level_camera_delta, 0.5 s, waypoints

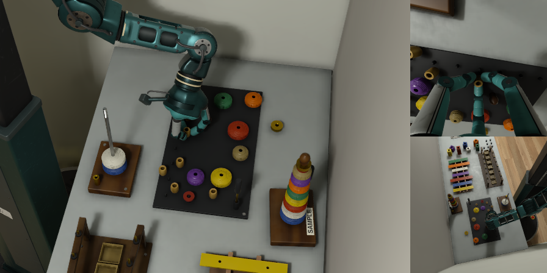R -35 1308 979, 0 100 0, 47 0 88, 13, tips 0 -15 153, 12 7 153, -14 8 153. Base. Camera 1332, 1 81 59, 100 -1 0

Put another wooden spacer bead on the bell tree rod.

R498474498500499500487t500508496i490494494m511494494 B500500500
